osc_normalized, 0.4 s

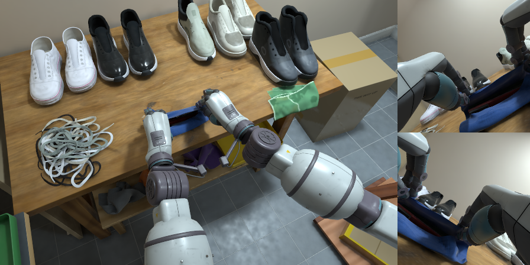R 803 -42 823, 75 10 -65, 64 9 76, 0, tips 21 47 154, 30 64 155, 5 60 154. L 804 116 828, 75 -11 -65, -64 10 -76, 0, tips 21 -53 153, 30 -68 155, 6 -59 154. Base. Camera 310 221 1495, 50 -25 -83, -43 -90 1

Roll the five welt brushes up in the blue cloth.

[0.000, 0.000, 0.000, 0.000, 0.000, 0.000, 1.00, 0.000, 0.000, 0.000, 0.000, 0.000, 0.000, 0.000, 0.000, 0.000, -0.024, 0.001, 0.019, -0.001, 0.010, 0.000, 1.00, -0.002, 0.040, 0.015, 0.003, -0.034, 0.009, 0.000, -0.031, 0.008, 0.000, 0.000, 0.000]
